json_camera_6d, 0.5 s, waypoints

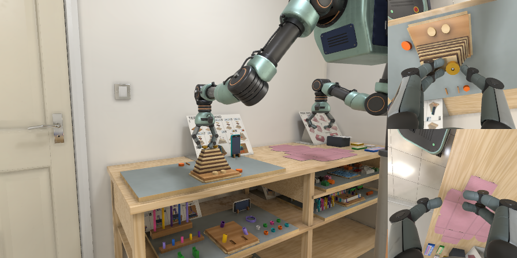R 685 -1 1234, 2 99 10, -76 -5 64, 35, tips 0 -26 130, 12 26 131, -12 25 131. L 50 71 1017, 1 100 9, -97 4 -24, 31, tips 0 25 146, 12 -23 147, -12 -23 147. Base. Camera 326, -2 -99 -10
{"right": {"position": [0.685, -0.001, 1.234], "rotation": [-0.644, 0.088, -0.760, -0.765, -0.051, 0.642], "gripper": 0.035, "thumb": [0.000, -0.026, 0.130], "index": [0.012, 0.026, 0.131], "middle": [-0.012, 0.025, 0.131]}, "left": {"position": [0.050, 0.071, 1.017], "rotation": [0.239, 0.088, -0.967, -0.971, 0.036, -0.236], "gripper": 0.031, "thumb": [0.000, 0.025, 0.146], "index": [0.012, -0.023, 0.147], "middle": [-0.012, -0.023, 0.147]}, "base": [0.000, 0.000, 0.000]}

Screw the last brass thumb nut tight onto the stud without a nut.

{"right": {"position": [0.686, -0.001, 1.234], "rotation": [-0.644, 0.088, -0.760, -0.765, -0.051, 0.642], "gripper": 0.035, "thumb": [0.000, -0.026, 0.130], "index": [0.012, 0.025, 0.131], "middle": [-0.012, 0.025, 0.131]}, "left": {"position": [0.050, 0.071, 1.017], "rotation": [0.980, -0.004, -0.199, -0.198, 0.098, -0.975], "gripper": 0.031, "thumb": [0.000, 0.025, 0.145], "index": [0.012, -0.023, 0.147], "middle": [-0.012, -0.022, 0.147]}, "base": [0.000, 0.001, 0.000]}
